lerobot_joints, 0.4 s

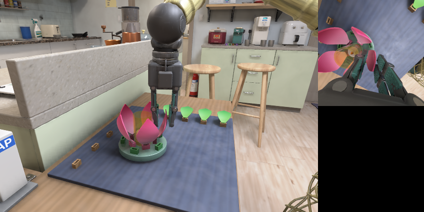R joints 122 19 55 104 -64 -63 -28, 699 31 111, 1 0 -100, -99 -12 -1, 27. Torso joints 474. Base. Camera 652 509 331, 12 -92 -37, -99 -13 1
{"j1.pos": 121.6, "j2.pos": 19.0, "j3.pos": 54.9, "j4.pos": 103.5, "j5.pos": -63.8, "j6.pos": -62.5, "j7.pos": -28.2, "grip.pos": 24, "t1.pos": 474.0, "forward.pos": 0.0, "left.pos": 0.0, "turn_left.pos": 0.0}

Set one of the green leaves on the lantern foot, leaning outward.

{"j1.pos": 122.8, "j2.pos": 19.2, "j3.pos": 55.4, "j4.pos": 103.4, "j5.pos": -62.6, "j6.pos": -63.5, "j7.pos": -28.4, "grip.pos": 24, "t1.pos": 474.1, "forward.pos": 0.0, "left.pos": 0.0, "turn_left.pos": 0.0}
